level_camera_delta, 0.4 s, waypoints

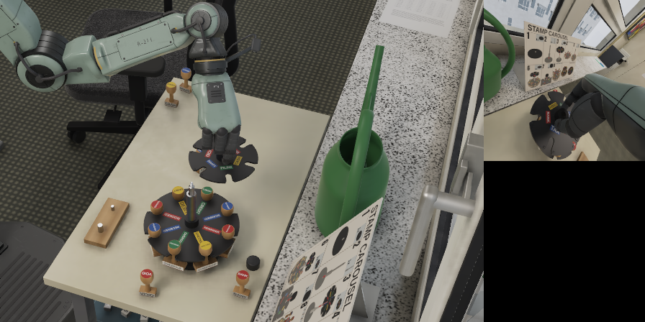R 10 1066 1116, 0 100 1, 18 1 -98, 12, tips 19 34 149, 21 76 150, 9 54 76, -13 52 67. Camera 2032, 3 70 71, 100 -4 0

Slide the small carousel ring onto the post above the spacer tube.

R443502446499500500488t501509498i501492497m500500500r500500500
